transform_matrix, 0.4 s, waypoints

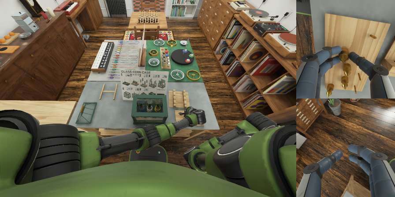R 194 -662 250, -50 -44 -74, -61 79 -6, 12, tips 0 -15 146, 12 14 147, -12 14 147. L 403 -303 47, 0 0 -100, 100 6 0, 14, tips 0 15 145, 12 -17 146, -12 -15 146. Base. Camera 100 0 864, 51 3 -86, 5 -100 0
right matrix: -0.614 -0.610 -0.501 0.194 -0.424 0.790 -0.442 -0.662 0.665 -0.059 -0.744 0.250; gripper: 0.012; thumb: 0.000 -0.015 0.146; index: 0.012 0.014 0.147; middle: -0.012 0.014 0.147
left matrix: -0.062 0.998 0.003 0.403 0.998 0.062 0.000 -0.303 0.000 0.003 -1.000 0.047; gripper: 0.014; thumb: 0.000 0.015 0.145; index: 0.012 -0.017 0.146; middle: -0.012 -0.015 0.146
base: 0.000 0.000 0.000

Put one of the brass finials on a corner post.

right matrix: -0.614 -0.610 -0.501 0.194 -0.424 0.790 -0.442 -0.662 0.665 -0.059 -0.744 0.361; thumb: 0.000 -0.014 0.145; middle: -0.012 0.013 0.147
left matrix: -0.062 0.998 0.003 0.403 0.998 0.062 0.000 -0.303 0.000 0.003 -1.000 0.158; gripper: 0.000; thumb: 0.000 0.006 0.142; index: 0.012 -0.011 0.145; middle: -0.012 -0.009 0.144
